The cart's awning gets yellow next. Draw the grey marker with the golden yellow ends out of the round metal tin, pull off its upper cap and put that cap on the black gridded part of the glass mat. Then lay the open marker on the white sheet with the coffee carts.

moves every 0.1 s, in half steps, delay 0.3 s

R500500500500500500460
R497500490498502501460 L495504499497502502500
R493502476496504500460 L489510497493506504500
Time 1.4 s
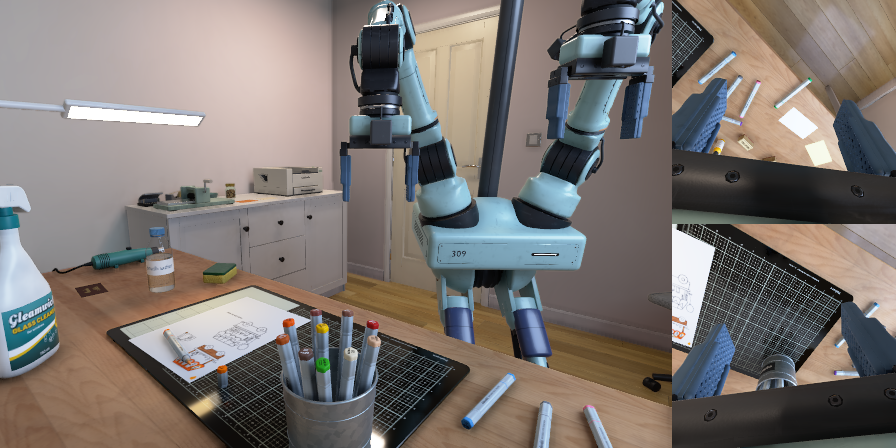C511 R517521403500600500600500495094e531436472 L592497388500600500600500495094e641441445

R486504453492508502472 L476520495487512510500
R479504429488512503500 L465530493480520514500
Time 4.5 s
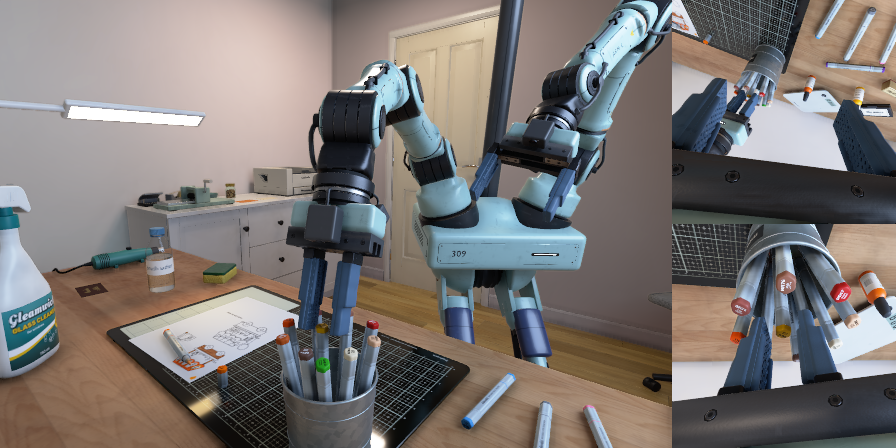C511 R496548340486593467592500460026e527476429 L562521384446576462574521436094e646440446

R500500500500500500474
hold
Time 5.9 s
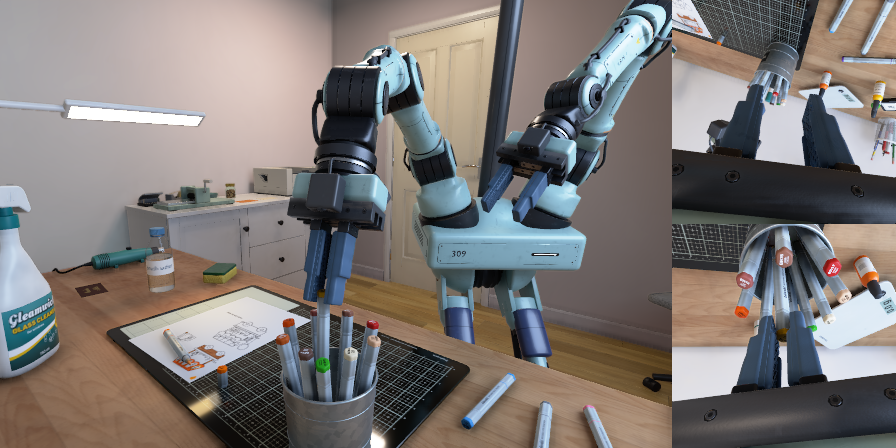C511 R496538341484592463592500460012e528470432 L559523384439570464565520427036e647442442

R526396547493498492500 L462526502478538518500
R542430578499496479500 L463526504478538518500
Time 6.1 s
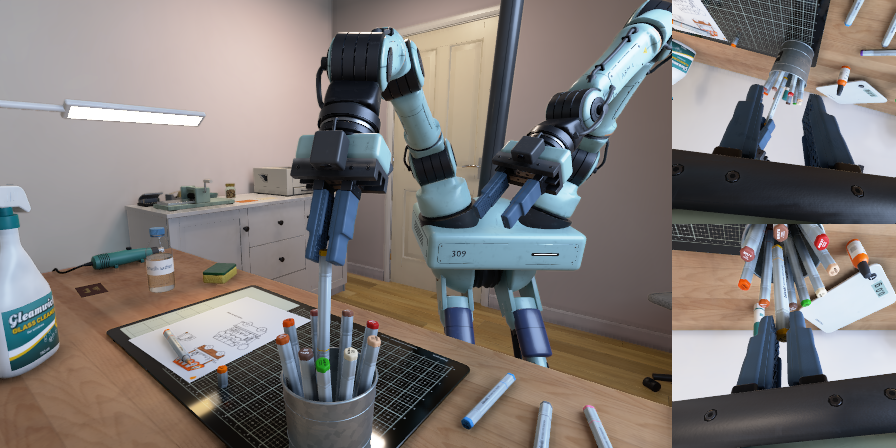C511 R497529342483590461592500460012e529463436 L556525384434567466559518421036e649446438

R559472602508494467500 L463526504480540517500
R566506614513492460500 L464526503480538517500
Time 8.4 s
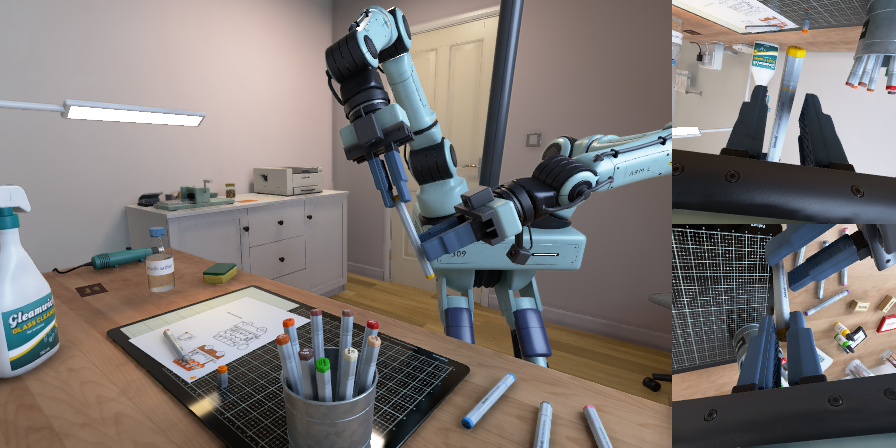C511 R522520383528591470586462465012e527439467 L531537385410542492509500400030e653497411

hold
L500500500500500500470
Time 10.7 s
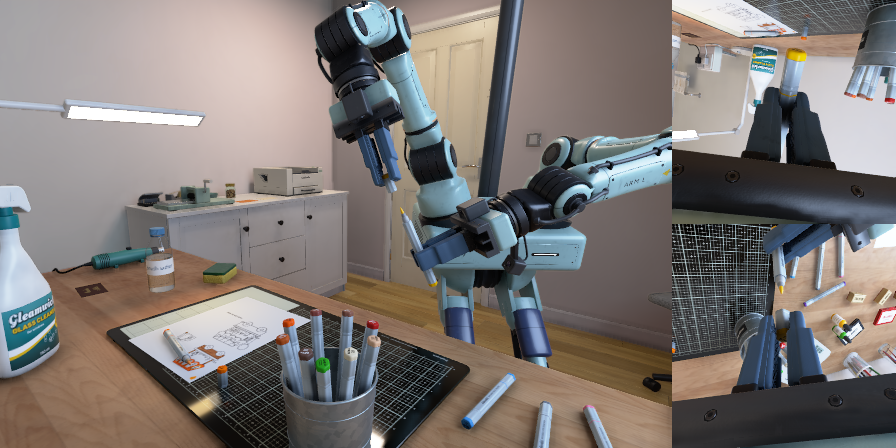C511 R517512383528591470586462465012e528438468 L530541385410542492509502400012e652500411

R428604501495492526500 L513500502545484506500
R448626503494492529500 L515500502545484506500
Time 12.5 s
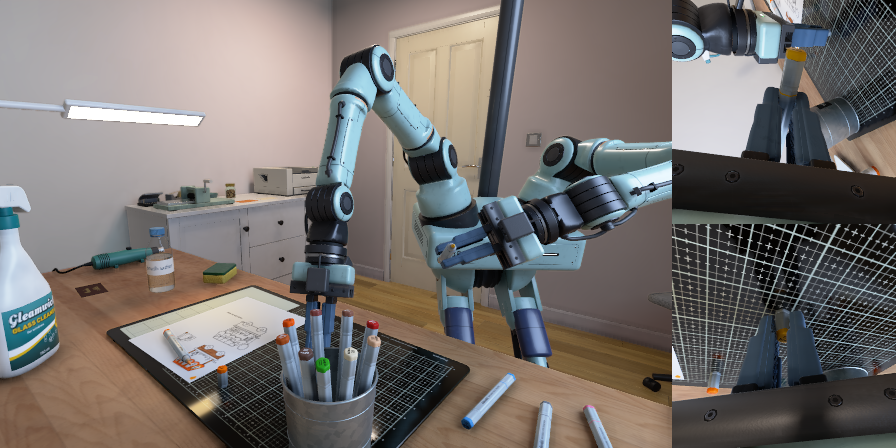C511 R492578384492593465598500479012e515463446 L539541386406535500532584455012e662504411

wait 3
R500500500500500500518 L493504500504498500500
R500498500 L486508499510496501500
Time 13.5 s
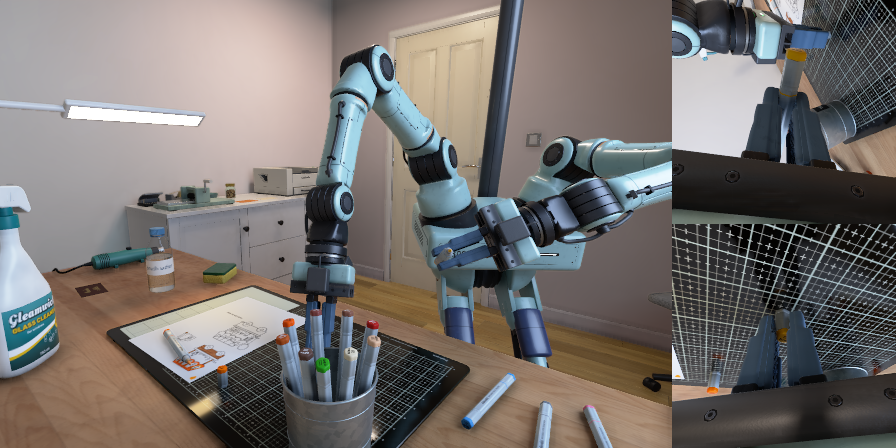C511 R492577384492593465598500479012e515463446 L537542386406535500532586460012e660505411

R565394475525480480500 L450536497535486505500
R577394468531478477500 L454532497533488504500
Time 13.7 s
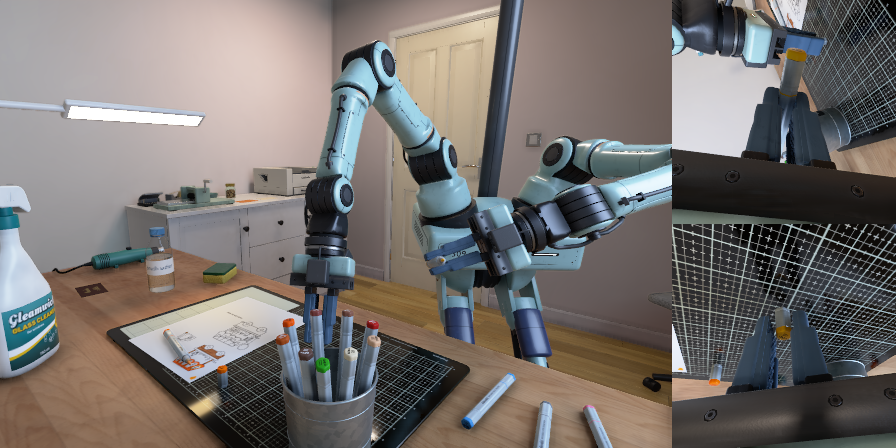C511 R492574384492593465598500479017e516460448 L534543385406535500533588465012e657507411

R583398467532476476500 L461528500528490504500
R587410469531476474500 L471522499521492504500
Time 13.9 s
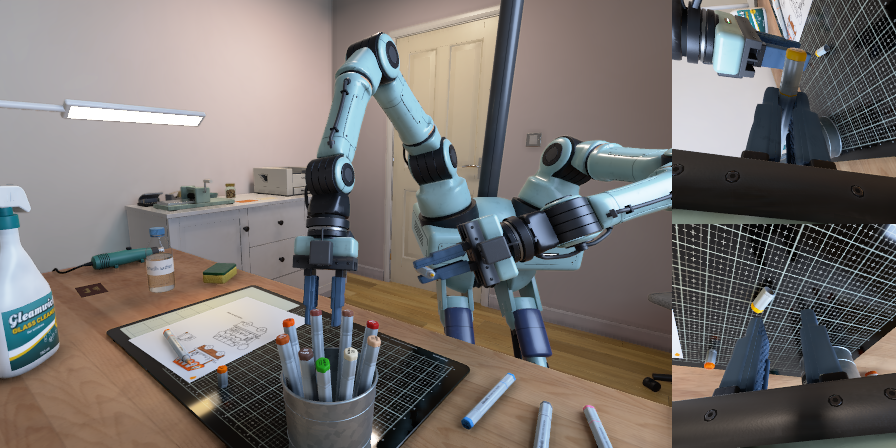C511 R495565383497595469598497482030e519455450 L529547386406533500532592478012e653510411

R590434474531476474500 L479516501515494502500
R586486484525482480500 L487508498
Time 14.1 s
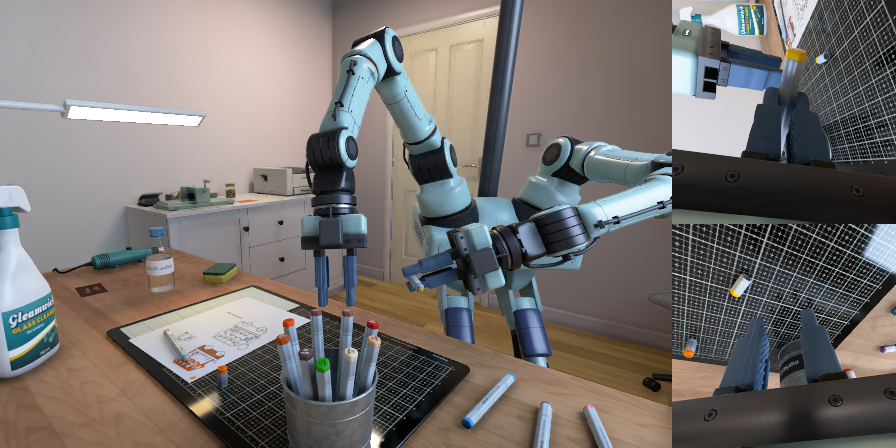C511 R502556381505597477599492488030e521454450 L525550386405532500532594489012e649513411

R575532493518488487500
R554556500509494492500
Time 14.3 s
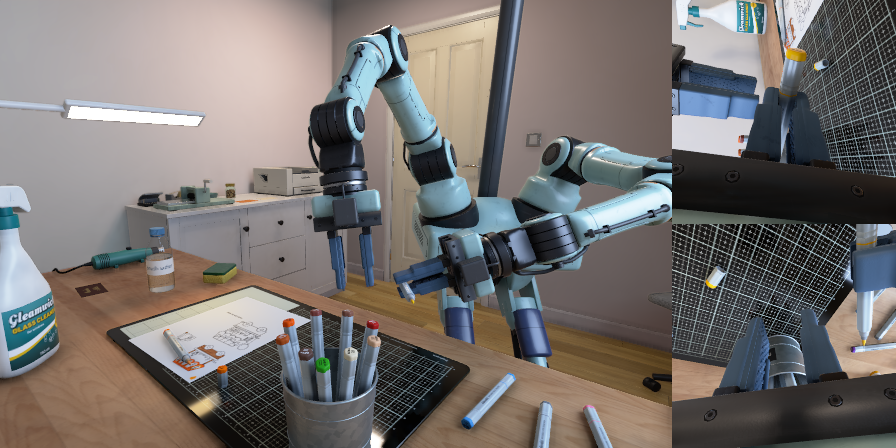C511 R507549378511598484599487492030e523454448 L523552385405532500531595495012e646515411

R533552501
R517534501
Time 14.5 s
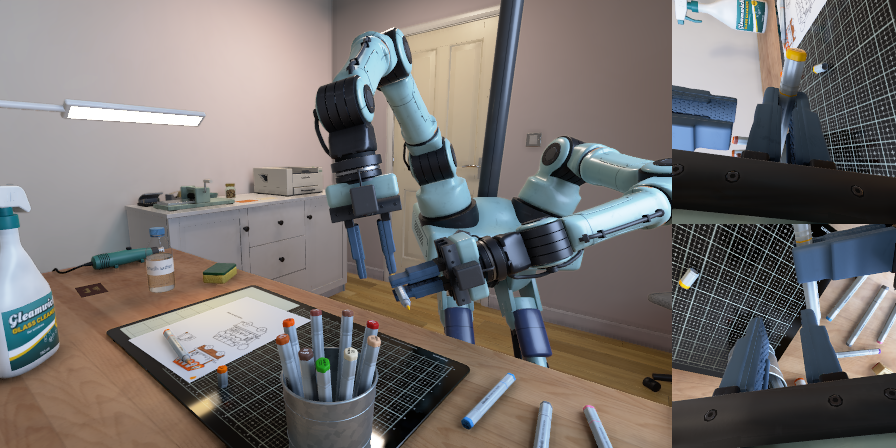C511 R516544376521598495598479498030e524456444 L521553386405531500531595500012e645516411

R507520500
hold
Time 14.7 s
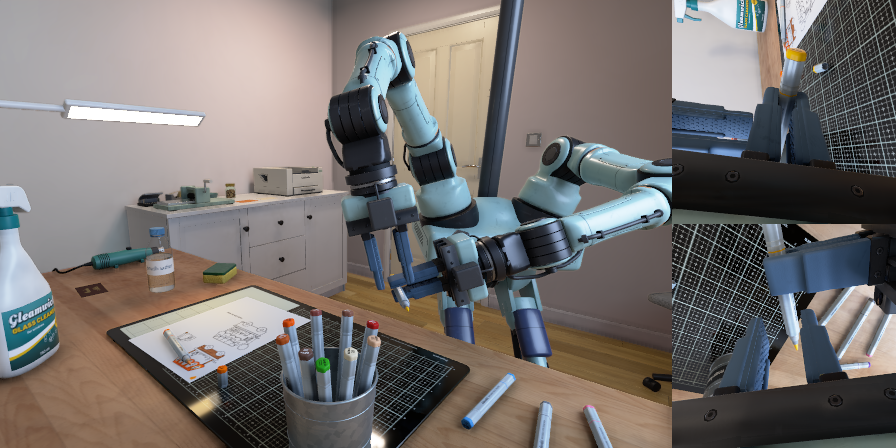C511 R520547375523597499597477500030e525459441 L521553385405531500531595500012e644516411

hold
hold
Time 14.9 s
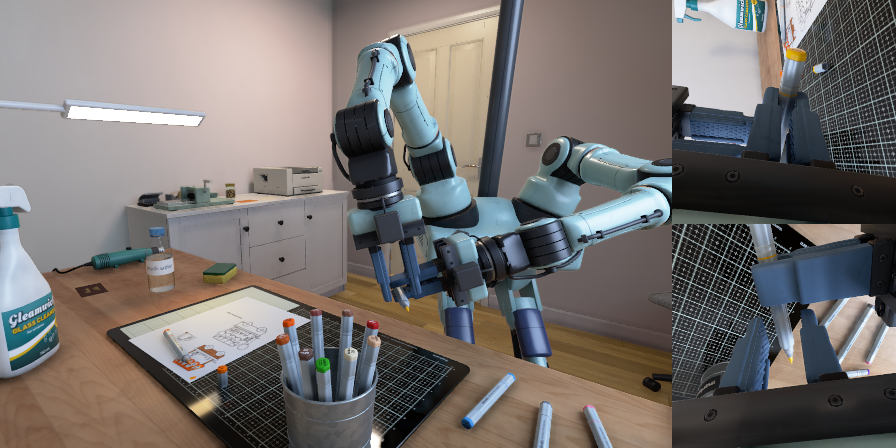C511 R523552375524597500597476500030e525460440 L520553385405531500531595500012e644516411

R498500501500500500470
hold
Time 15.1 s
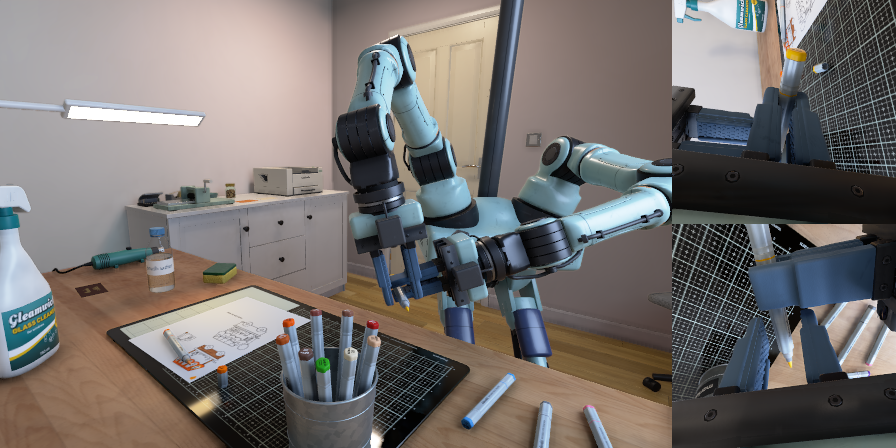C511 R524553375524597499597476500030e525461440 L521553385405531500531595500012e644516411

R503500501
hold
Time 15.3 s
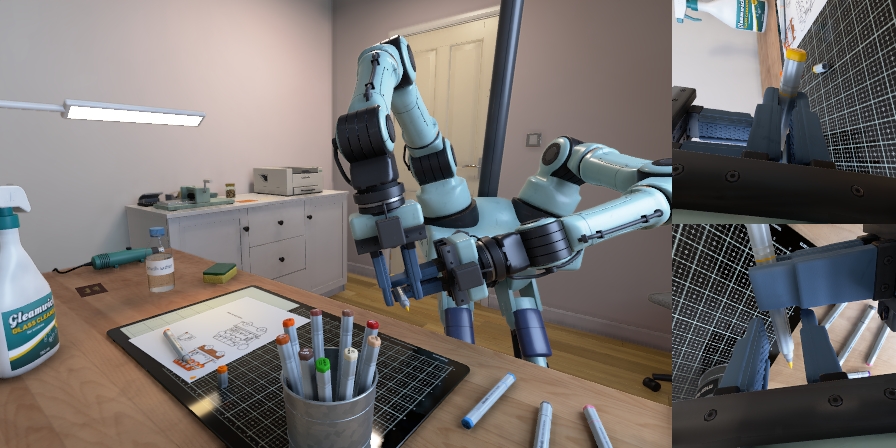C511 R524553375524597499597476500030e525461440 L521553385405531500531595500012e644516411

hold
hold
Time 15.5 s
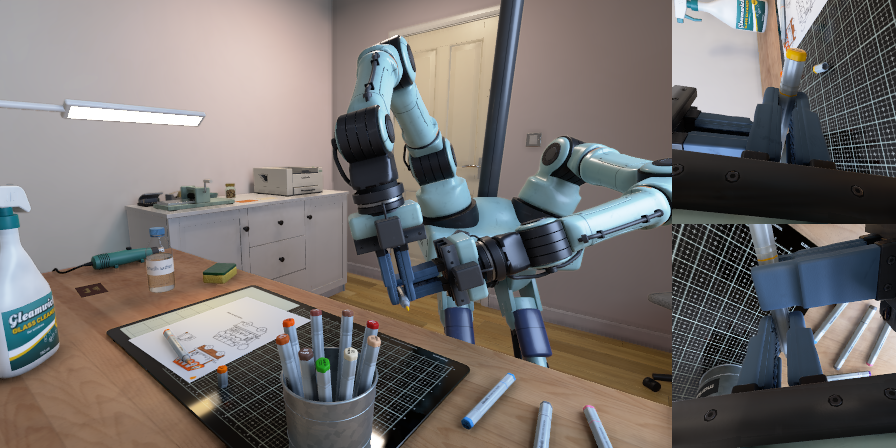C511 R523553375524597499597476500012e525461440 L521553385405531500531595500012e644516411

L498500501500500500527
hold
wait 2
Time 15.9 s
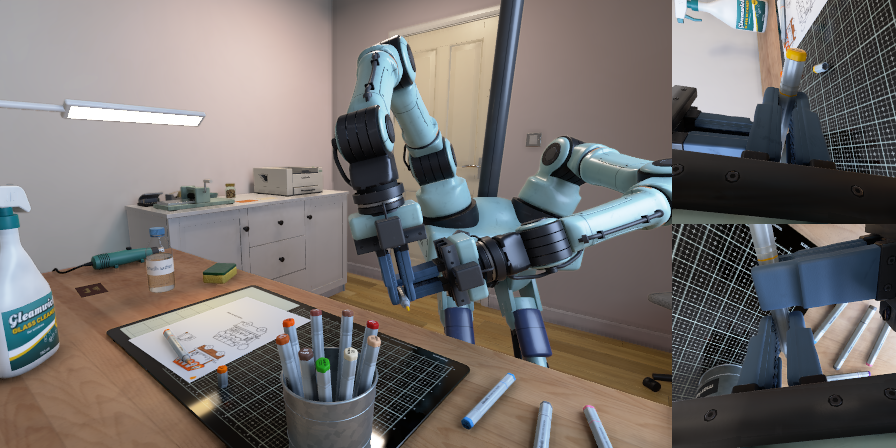C511 R523553375524597499597476500012e525461440 L521553385405531500531595500012e645516411

R489504502 L507498500
R473508502 L519490500
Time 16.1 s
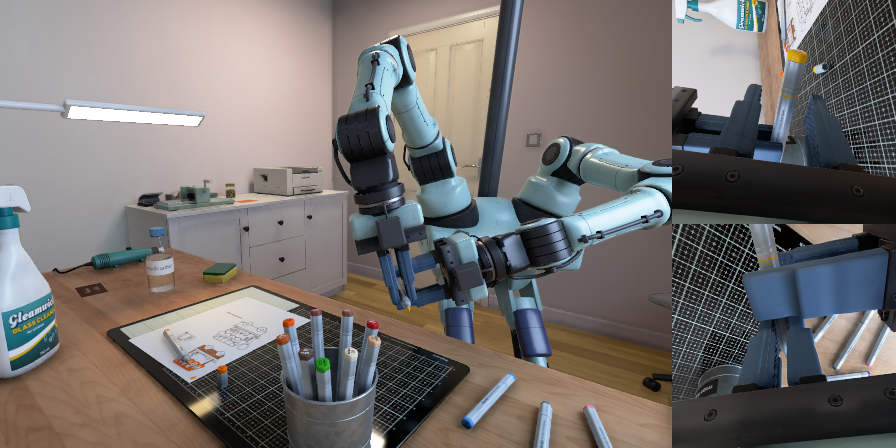C511 R524553375524597499597476500012e525461440 L520553386405531500531595500039e644517411

R448514510501500502500 L535480500
R423518523501500506500 L551468500
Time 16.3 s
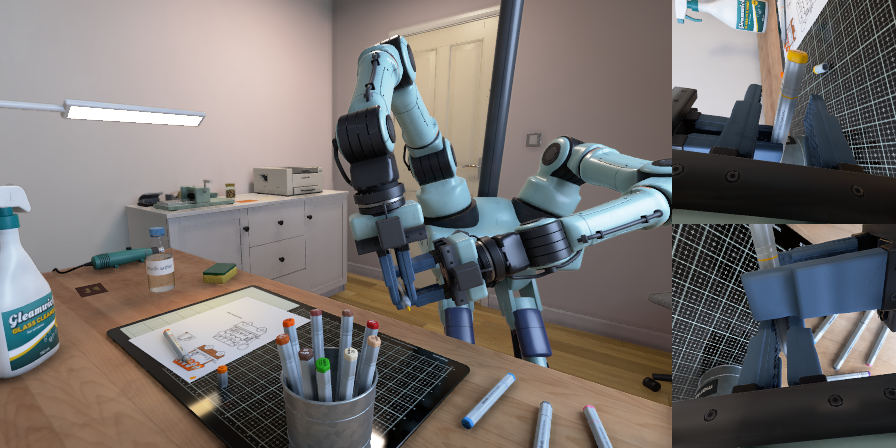C511 R524553375524597499597476500012e525461440 L520553386405531500531595500039e644517411

R402520540501500509500 L561462501
R388520555500500512500 L567458502
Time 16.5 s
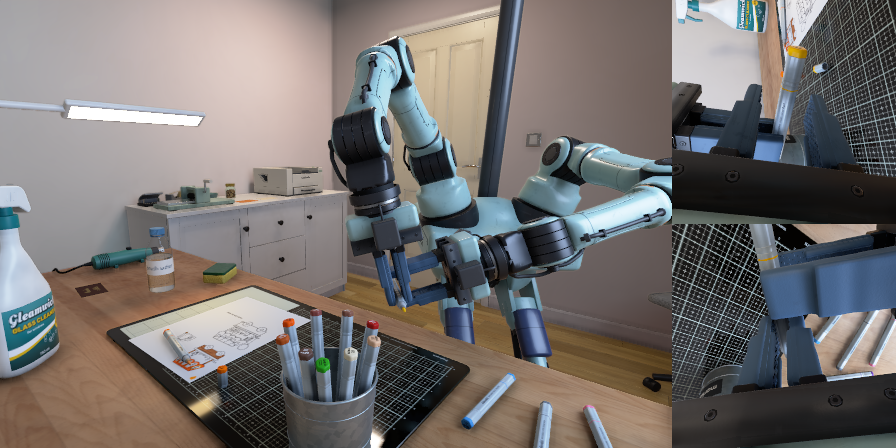C511 R521554376524597499597476500012e525461440 L522552386405531500531595500039e645516411

R382520564498500513500 L558462503
R379520567499500514500 L546470503
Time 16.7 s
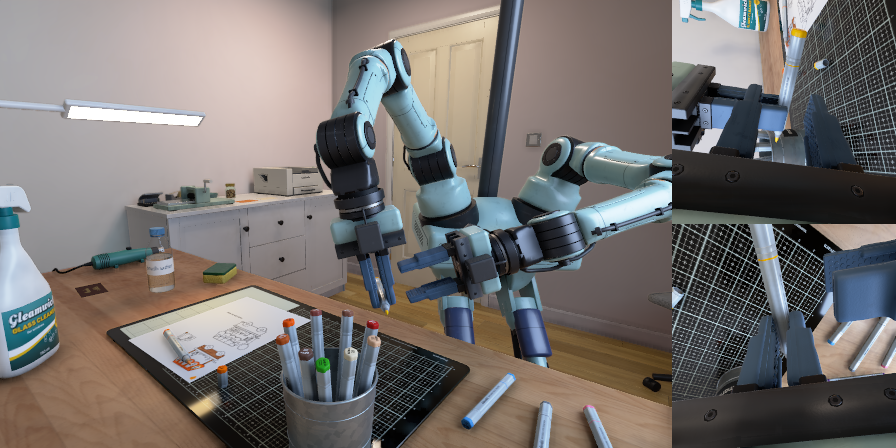C511 R515556378523597500597477500012e523462440 L527549385405531499531595500039e649514411

R379520570499500514500 L529482501
R378520568501500513500 L516492500
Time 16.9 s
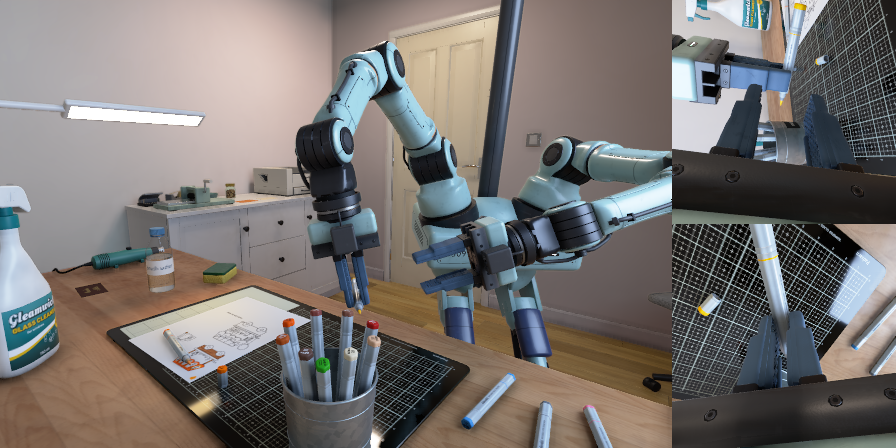C511 R505557383520598500598480500012e520463442 L532546385405531499531595500039e655511411

R379520570501500513500
R378522568499500514500
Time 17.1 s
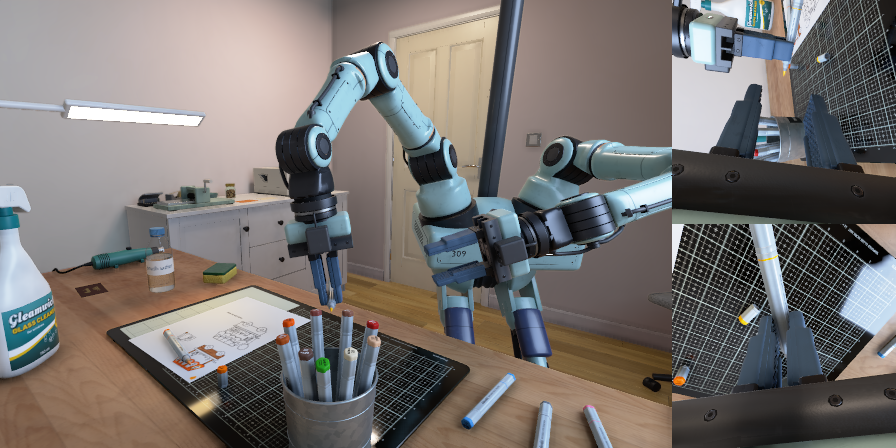C511 R495559389516599500599484500012e517462445 L536543386405531499531595500039e659508411

R379522567499500514500 L500500500
R379522567499500514500
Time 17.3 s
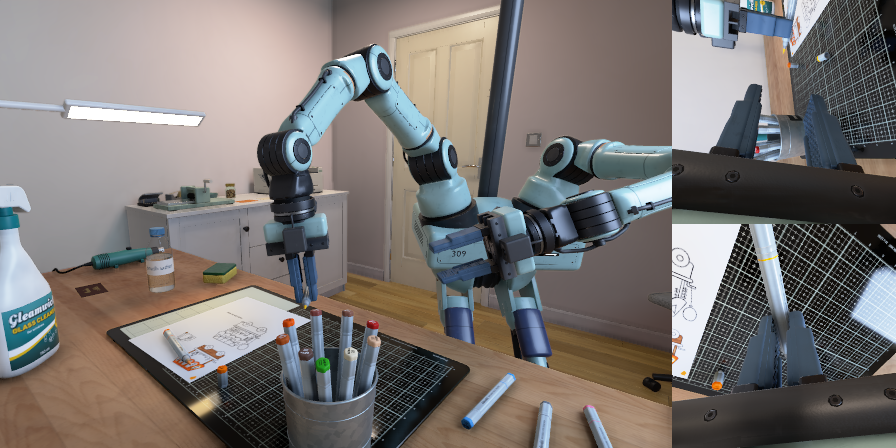C511 R485561395512599500599488500012e514462447 L537543386405531500531595500039e661507411

R396534560501500513500
R420556545
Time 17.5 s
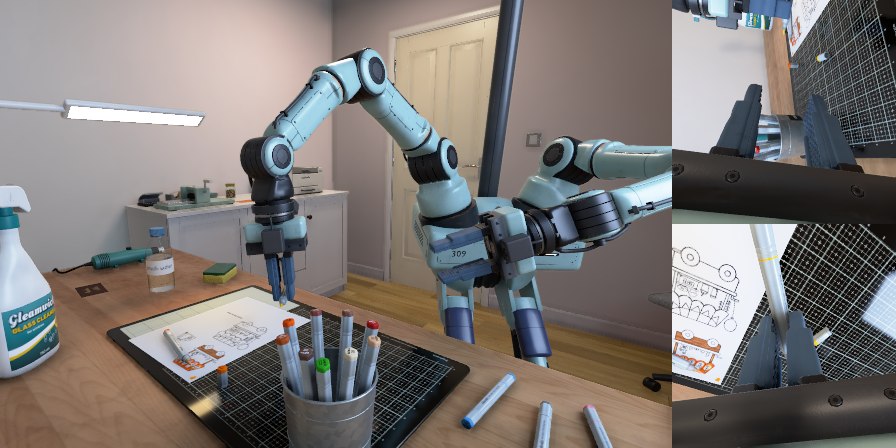C511 R475562401508600500600492500012e512463449 L537543386405531500531595500039e661507411

R452572529500500507500
R476574514
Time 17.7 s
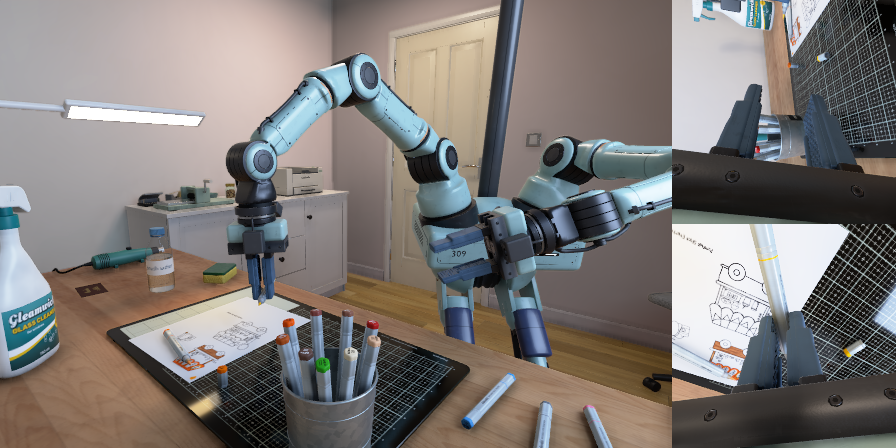C511 R465564406504600500600496500012e508465451 L537543386405531500531595500039e661507411

R493560504
R498546501
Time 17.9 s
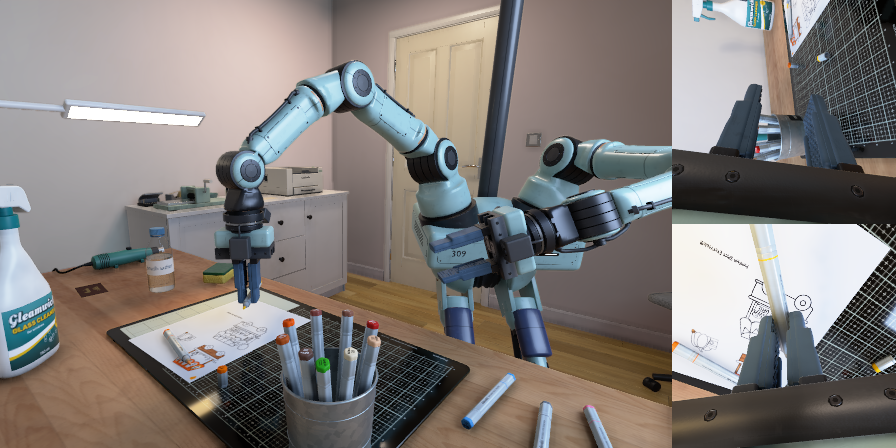C511 R459569410501600500600499500012e506468452 L537543386405531500531595500039e661507411

R500528500
R500514500
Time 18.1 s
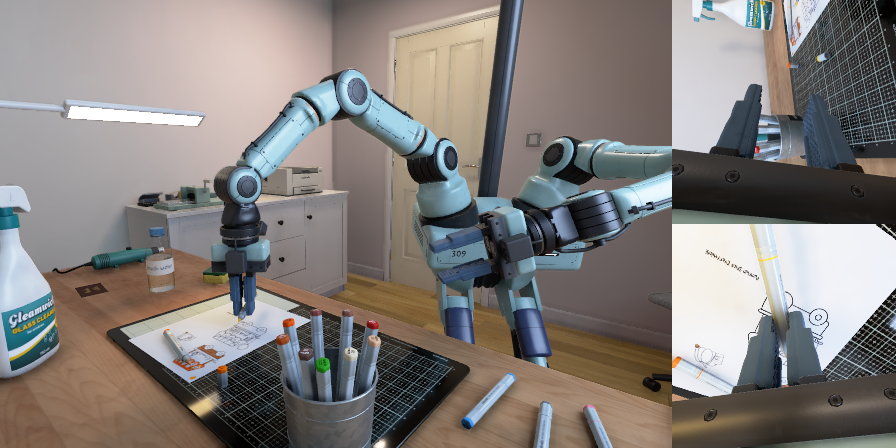C511 R457576412500600500600500500012e503472452 L537543386405531500531595500039e661507411

hold
R502502499
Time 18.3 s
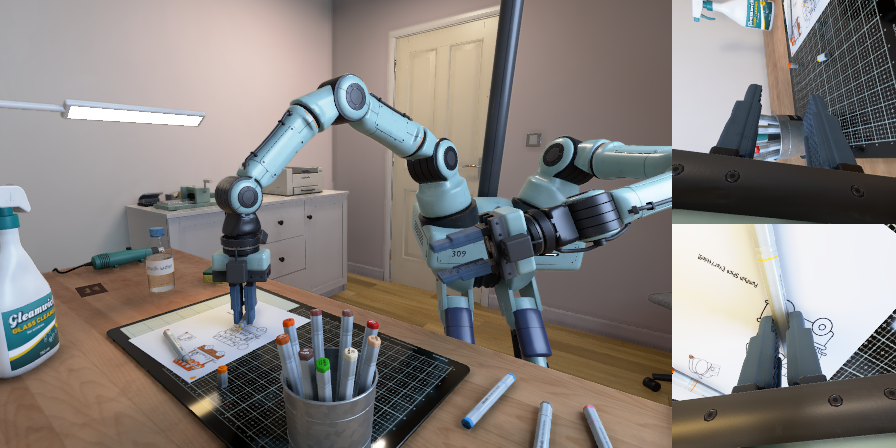C511 R457579412500600500600500500012e503475451 L537543386405531500531595500039e661507411

hold
hold
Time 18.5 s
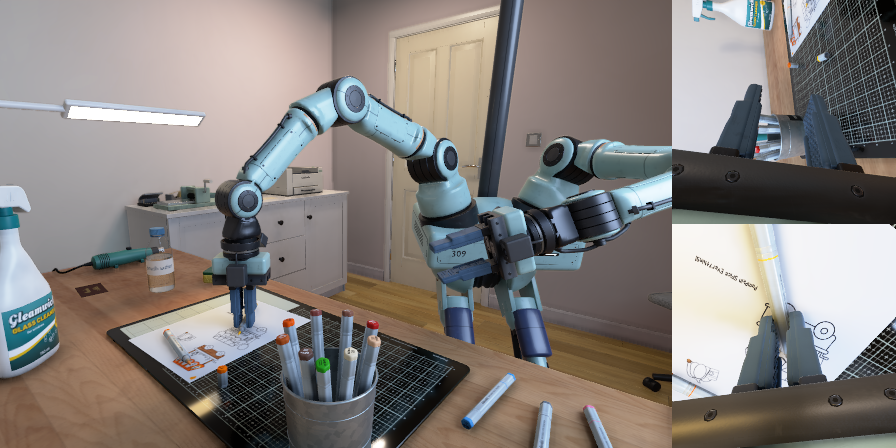C511 R457580412500600500600500500012e502476450 L537543386405531500531595500039e661507411

hold
R500500500502500499520
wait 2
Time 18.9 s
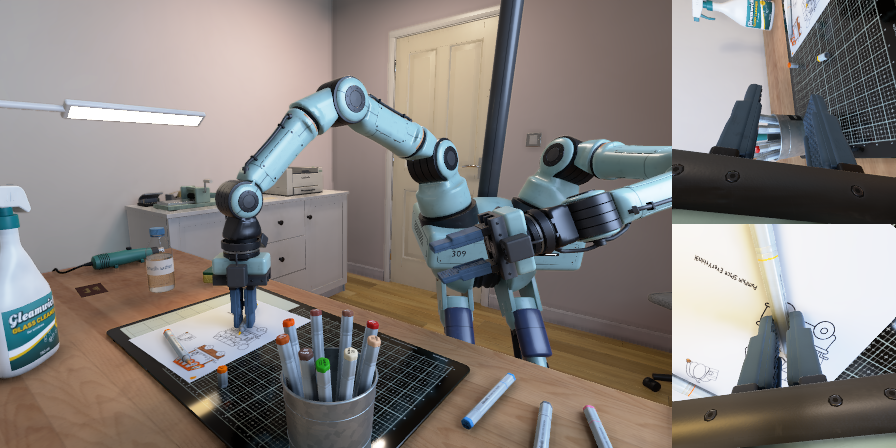C511 R457580412500600500600500500012e502476450 L537543386405531500531595500039e661507411

R500500500
R500498500
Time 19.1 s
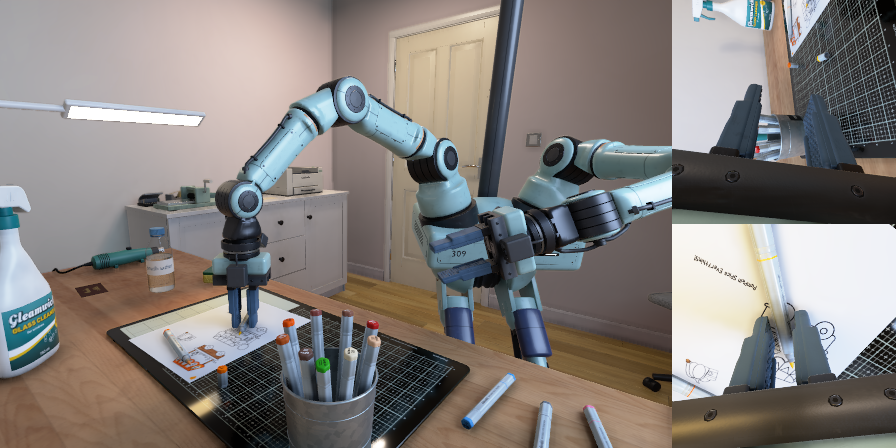C511 R457580412500600500600500500032e502476450 L537543386405531500531595500039e661507411

R500482500
R502458503
R511426510
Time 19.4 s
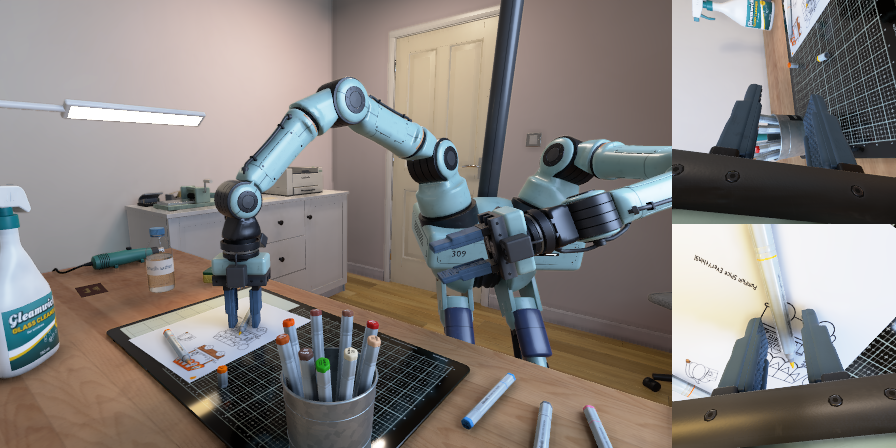C511 R457580412500600500600500500032e502476450 L537543386405531500531595500039e661507411

R523404519500500500528
R531392525
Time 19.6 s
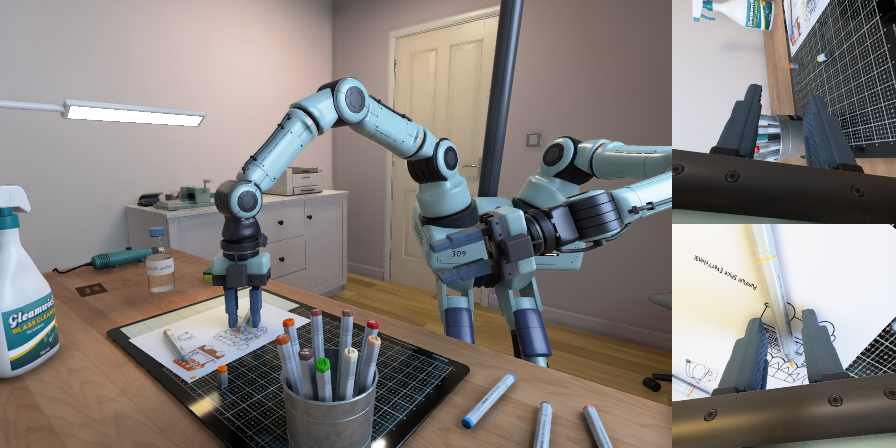C511 R457580412500600500600500500032e502476450 L537543386405531500531595500039e661507411

R537394531
R533414527
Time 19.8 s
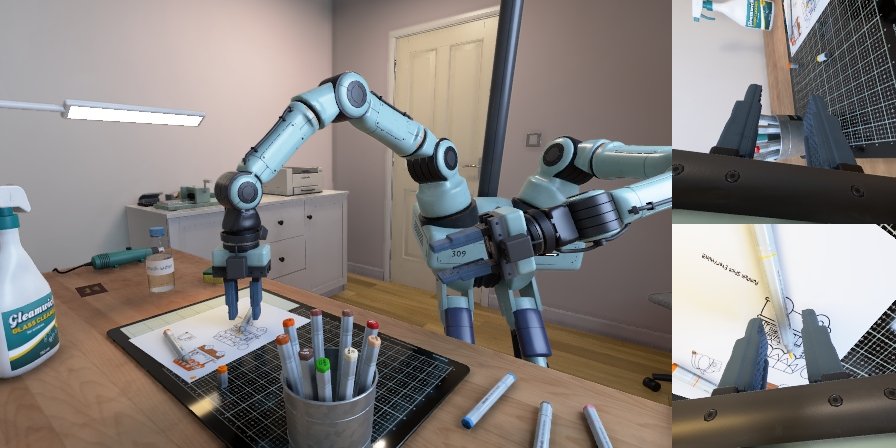C511 R457575412500600500600500500032e504472452 L537543385405531500531595500039e661507411

R526438520
R513466511
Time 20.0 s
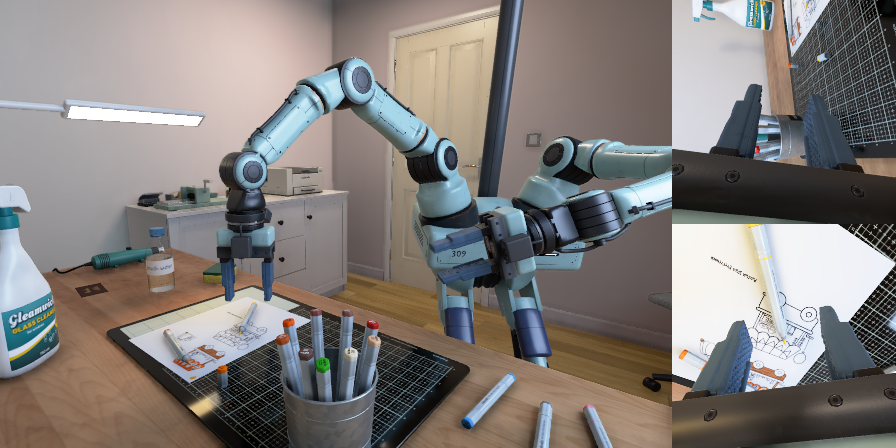C511 R460566414500600500600500500060e506464454 L537543386405531500531595500039e661507411

hold
R501496502
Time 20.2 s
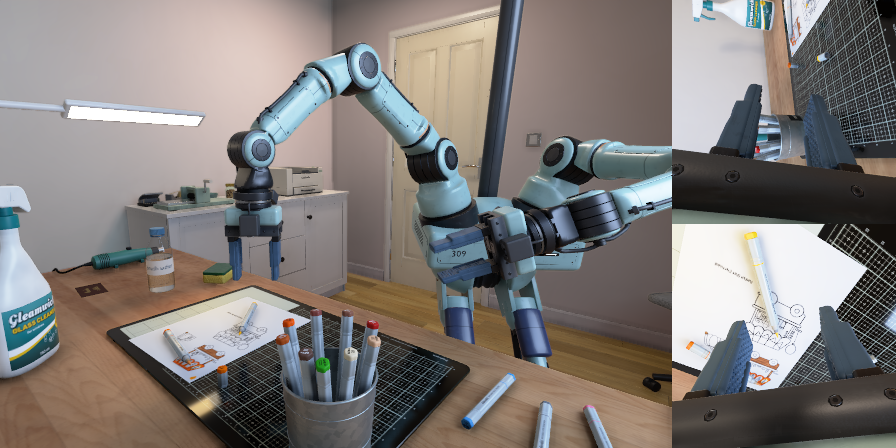C511 R462559416500600500600500500060e510457458 L537543386405531500531595500039e661507411

hold
hold
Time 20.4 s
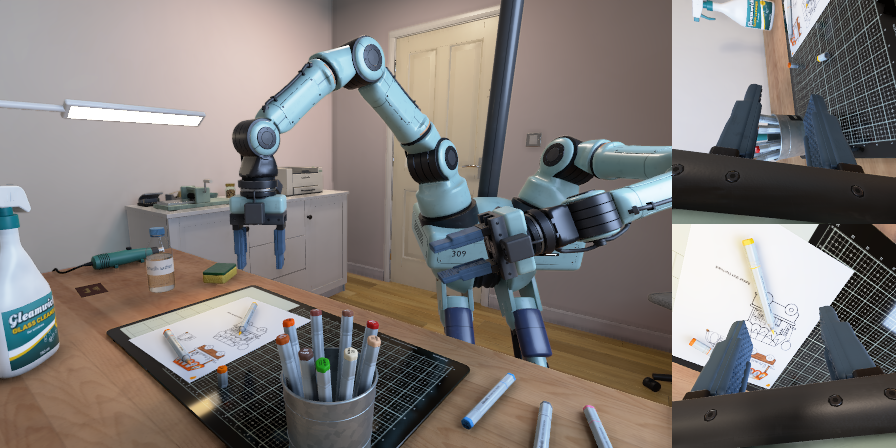C511 R465553418500600500600500500060e512454460 L537543386405531500531595500039e661507411

R500500500
hold
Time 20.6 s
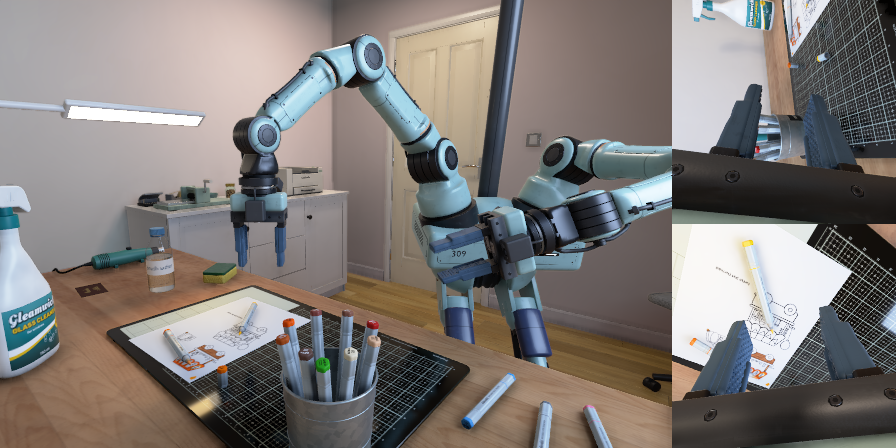C511 R465553418500600500600500500060e512454460 L537543386405531500531595500039e661507411

hold
hold
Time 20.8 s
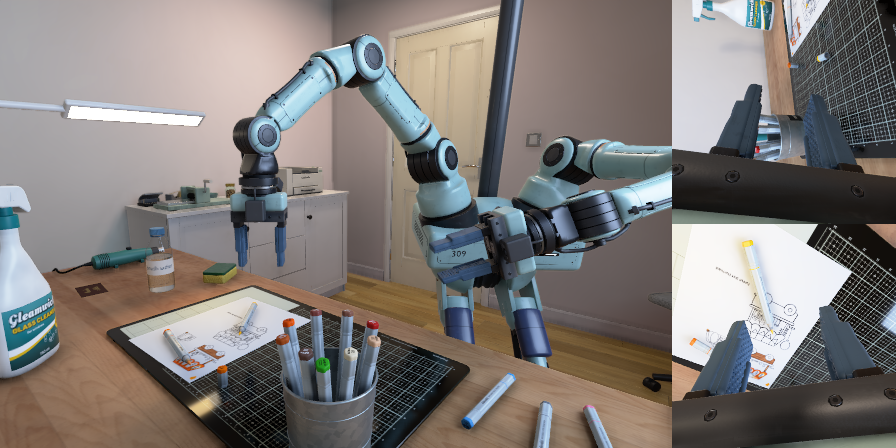C511 R465553418500600500600500500060e512454460 L537543386405531500531595500039e661507411

hold
hold
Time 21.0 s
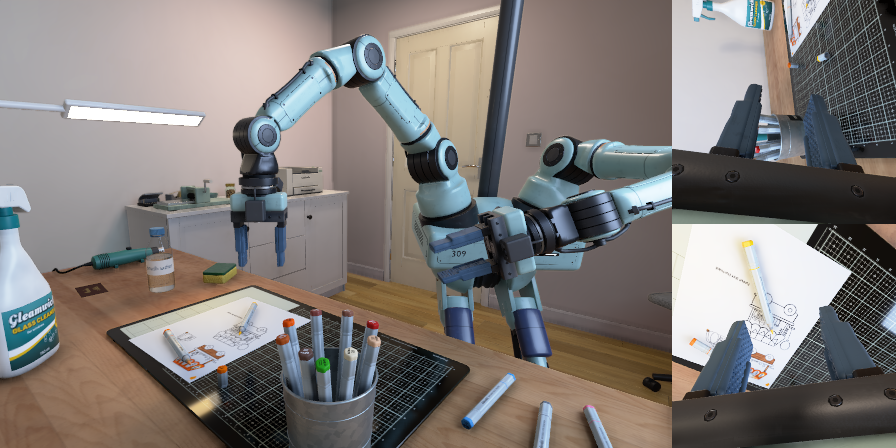C511 R465553418500600500600500500060e512454460 L537543386405531500531595500039e661507411

hold
hold
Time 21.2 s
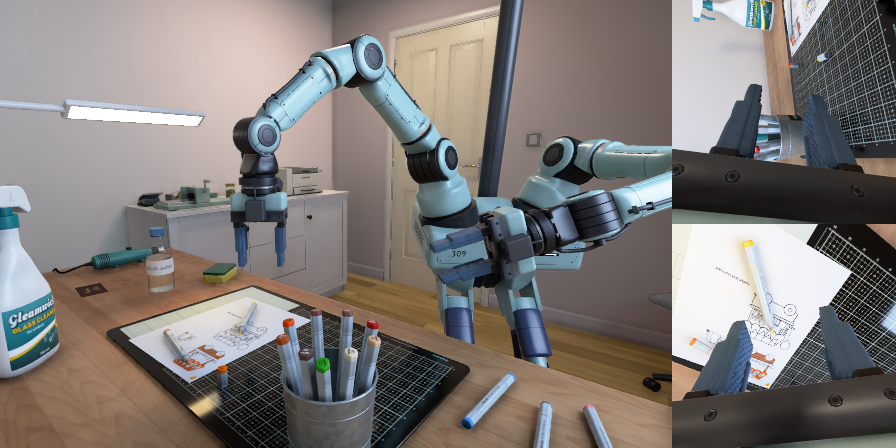C511 R465553418500600500600500500060e512454460 L537543386405531500531595500039e661507411

done
